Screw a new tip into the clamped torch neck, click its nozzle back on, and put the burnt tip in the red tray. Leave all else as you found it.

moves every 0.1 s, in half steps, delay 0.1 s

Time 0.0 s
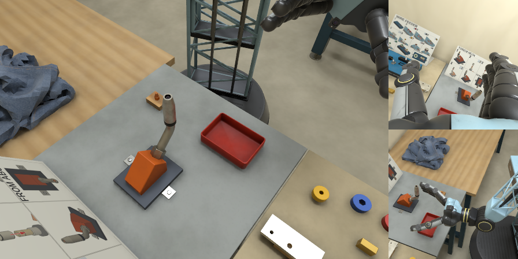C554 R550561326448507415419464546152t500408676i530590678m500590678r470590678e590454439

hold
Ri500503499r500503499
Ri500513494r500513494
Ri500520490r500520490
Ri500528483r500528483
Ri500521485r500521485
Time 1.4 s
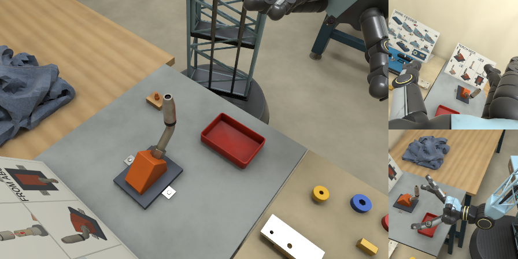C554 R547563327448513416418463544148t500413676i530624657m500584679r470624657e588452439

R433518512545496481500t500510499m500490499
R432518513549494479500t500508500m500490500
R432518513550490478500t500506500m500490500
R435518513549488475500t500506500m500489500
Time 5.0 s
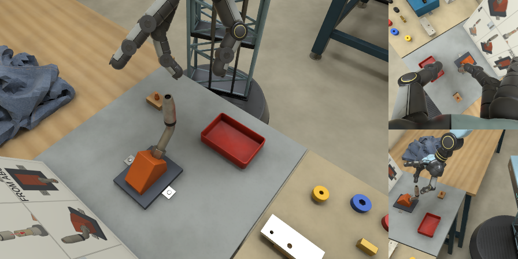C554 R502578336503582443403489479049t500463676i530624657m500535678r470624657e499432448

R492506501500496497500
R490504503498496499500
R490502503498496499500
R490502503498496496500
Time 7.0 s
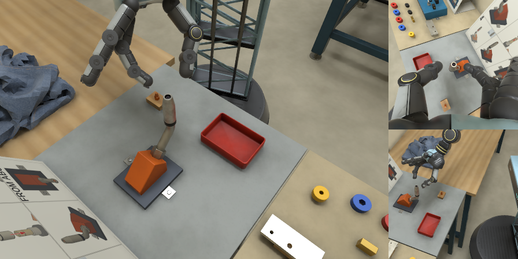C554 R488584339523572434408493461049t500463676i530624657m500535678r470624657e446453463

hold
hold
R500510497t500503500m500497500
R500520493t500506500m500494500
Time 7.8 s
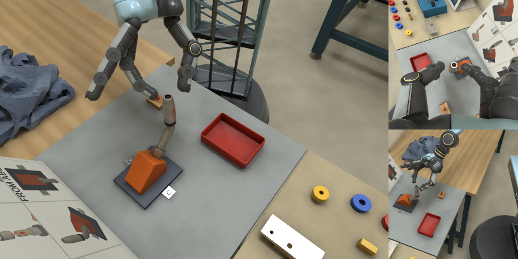C554 R488591337523571434408494461037t500468676i530624657m500529678r470624657e441458458

R502534494t500505500m500494500
R500524497t500505500m500494500
R500514500t500505500m500494500
R500508500t500505500m500500499
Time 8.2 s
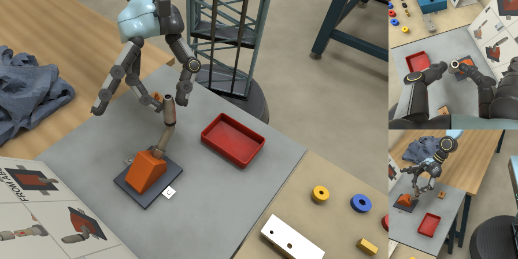C554 R488598335523571434408494461024t500475676i530624657m500522679r470624657e437464452

R502504501t500505500m500500499
Rt500501500m500497499
R500502500t500513495i500497503m500476491r500497503
Rt500525488i500493506m500456478r500493506
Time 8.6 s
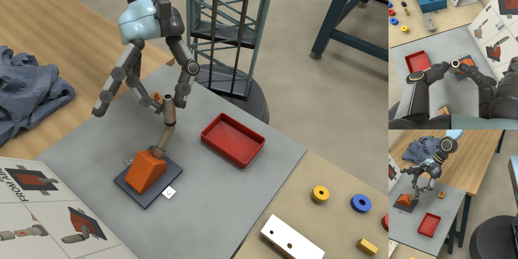C554 R488599335523571434408493461021t500479676i530624657m500523678r470624657e436465452

Rt500535480i500493506m500445464r500493506
Ri500492506m500447465r500492506
Ri500492506r500492506
R503492500t500534481i500492506r500492506
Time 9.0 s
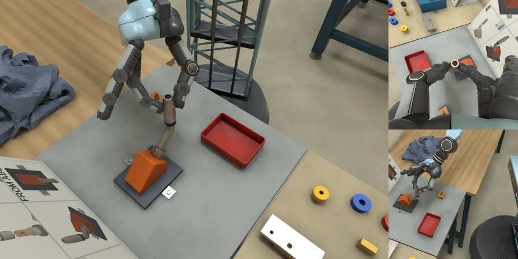C554 R488599335523571434408493462016t500480675i530616664m500520678r470616664e436465452

R503484500i500492505r500492505
R503474500i500492505r500492505
R500460500
R500438500499500502500i500493504r500493504
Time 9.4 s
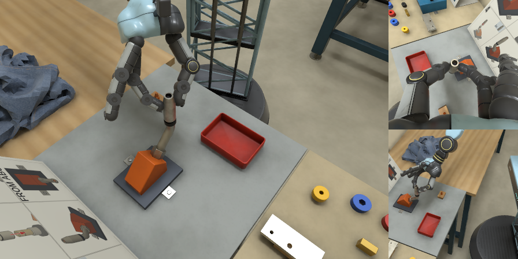C554 R488597335523572434408494461016t500481675i530606671m500520678r470606671e438464452

R499426502
R497426500
R493438502i500497501r500497501
R482472507500498500500
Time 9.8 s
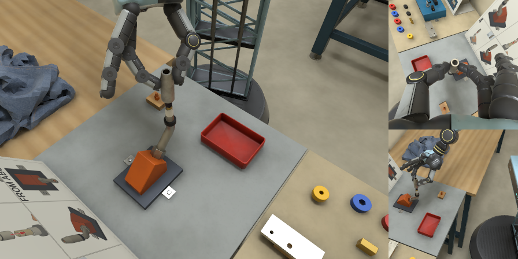C554 R488582335522572434408493462015t500481675i530600674m500520678r470600674e447453459

R470506513500496500500i500497501r500497501
R450542520500494497500i500496501r500496501
R437568527500492497500
R430590529500492500500
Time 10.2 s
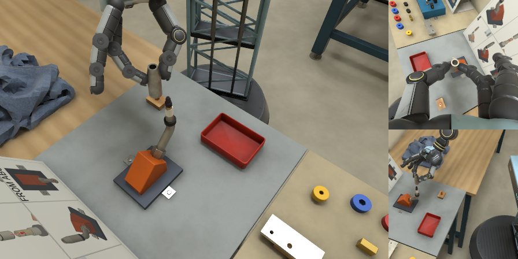C554 R483583338523572434409493460015t500481675i530596675m500520678r470596675e444454464

R432602526500492500500
R445612523500494500500
R454618520500496500500
R468616516500498500500
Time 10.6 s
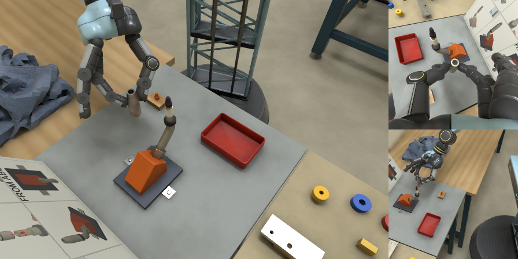C554 R468607344528571436411493454015t500481675i530594676m500520678r470594676e424474467

R480608510500498500500
R488586506
R495562504
R500538503
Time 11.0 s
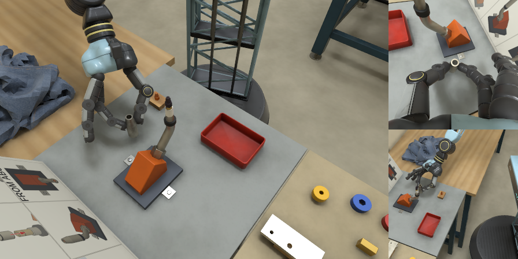C554 R464628345529571436412493453015t500481675i530594676m500520678r470594676e412495465

R501522498
R500510500
hold
hold
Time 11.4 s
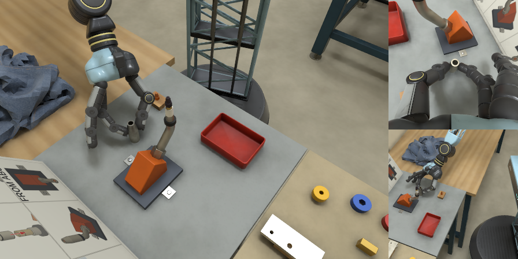C554 R464632345529571436412493453015t500481674i530594676m500520678r470594676e410499463

hold
R500500500t500526488m500458477
R500500500501502498500t500509497m500484495
R500500500502504497500t500499500m500499500
Rm500500499
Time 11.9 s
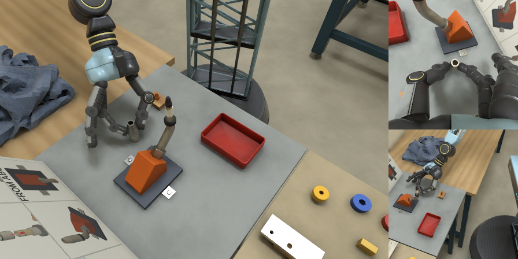C554 R464632345528571436412493453016t500481675i530594676m500520678r470594676e411499463

R501502498501502498500t500500499m500500499
R501498498501502498500t500500499m500500499
R500482500501502498500t500497500i500502499m500501500r500502499
R500460500t500494501i500511495m500503500r500511495
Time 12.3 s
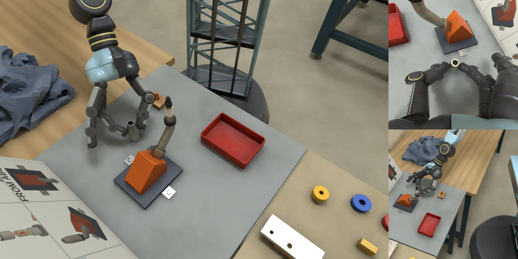C554 R464632345528572436411495455021t500479675i530594676m500523678r470594676e411499463

R502434501501502498500t500493501i500520489m500503500r500520489
R506416499506504499500t500495501
R514422498512508497500i500515490r500515490
R521440499518512496500i500511491r500512491
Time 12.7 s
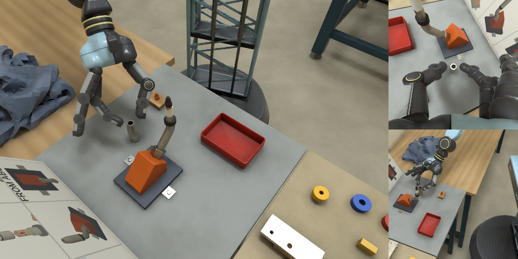C554 R464620346528572437410497457029t500473675i530611667m500526678r470611667e417487465

R524452498521514496500i500509493r500509493
R523452500522516497500i500506495r500506495
R527450501525516497500
R527452501525518497500e625404452
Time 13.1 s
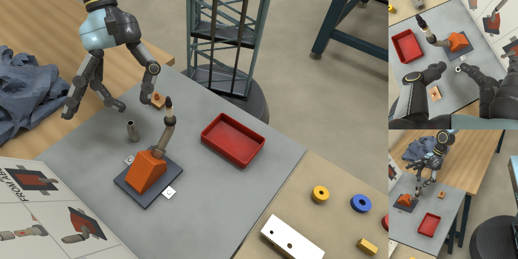C554 R468609346524580445406505466030t500472676i530623658m500526678r470623658e435465457

R527452498524518498500e624416456
R524454498523520500500e622428462
R524454495524520501500e620438466
R525456494524520501500e613450471
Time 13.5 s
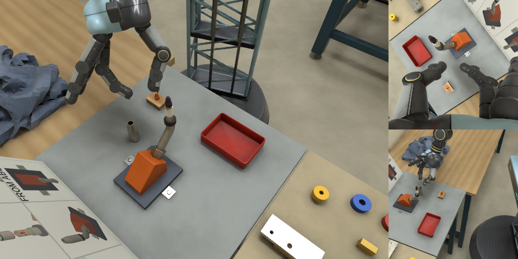C554 R473601346520587454403511478030t500472676i530624657m500526678r470624657e459448449

R524458495524520501500e602460475
R524460495523520503500e589468480
R524462491523520503500e577476478
R525466484525524504500e566486473
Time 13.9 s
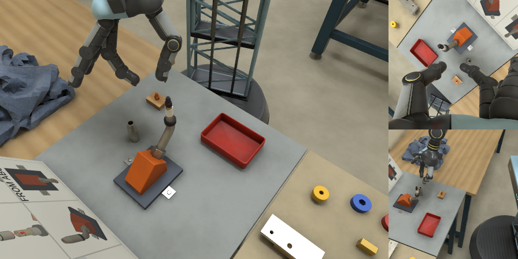C554 R479591345514594468401514497030t500472676i530624657m500526678r470624657e479439444

R526470479526526505500e552496469
R527472475528526506500e535504464
R525480464530530507500e522518449
R522492454530532510500e511530433
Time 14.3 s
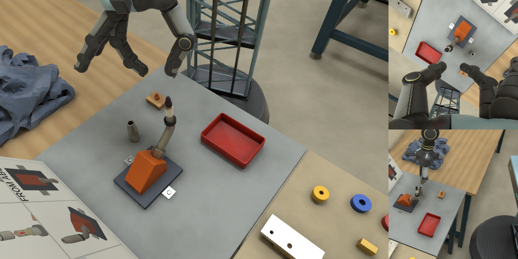C554 R485584342508598483402511517030t500472676i530624657m500526678r470624657e489438439

R518504456524526508500e505532434
R511508466517516508500e506526446
R503506482
R502504494503502502500
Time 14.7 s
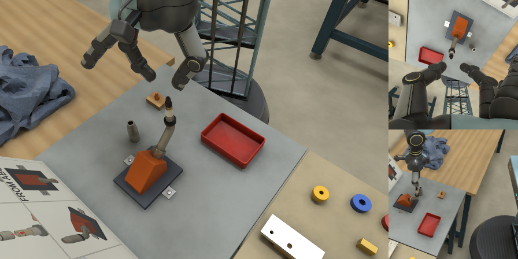C554 R488584334501600499407501536030t500472676i530624657m500526678r470624657e491443427

hold
hold
R501506498498524499500t500502500m500498500
R501514498498552499500t500503499m500495498
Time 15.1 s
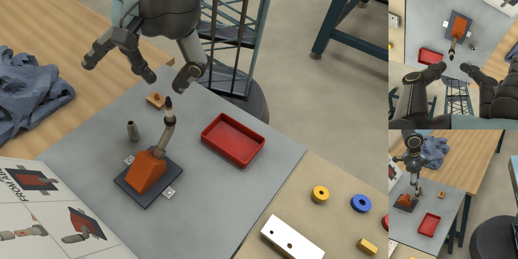C554 R489584334500600500407500537030t500472676i530624657m500526678r470624657e492444425

R502520497500574500500t500515495i500495504m500477492r500495504
R502522497499586502500t500502500i500501500m500498500r500501500
R502524497499596502500t500509497i500498502m500488496r500498502
R503526500499598502500t500495502i500503498m500510504r500503498e531506479
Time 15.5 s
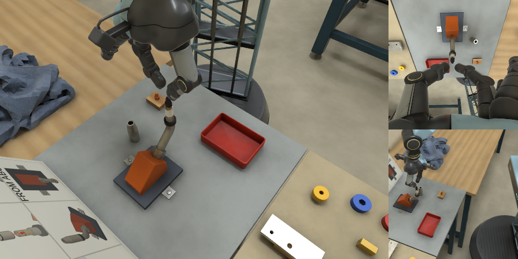C554 R489588333500600500434500575009t500480673i530622659m500512674r470622659e497444422

R503520500500580500500
R500514500500552500500
R500508500500534500500
R500506500500528500500
